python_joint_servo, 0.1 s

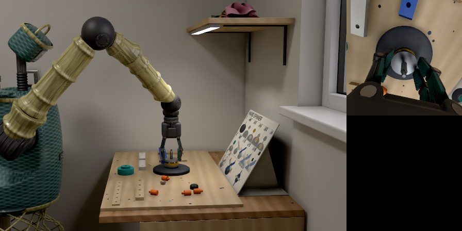R joints 141 8 39 107 -38 -51 139, 667 32 78, 0 0 -100, 100 9 0, 56. Torso joints 456. Camera 696 -1839 519, -1 99 -14, 100 1 -1
arm.servo_j([2.459, 0.143, 0.673, 1.862, -0.666, -0.893, 2.433])
arm.gripper.move(0.056)
torso.move(0.456)

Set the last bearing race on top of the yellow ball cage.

arm.servo_j([2.459, 0.143, 0.674, 1.862, -0.667, -0.894, 2.433])
arm.gripper.move(0.067)
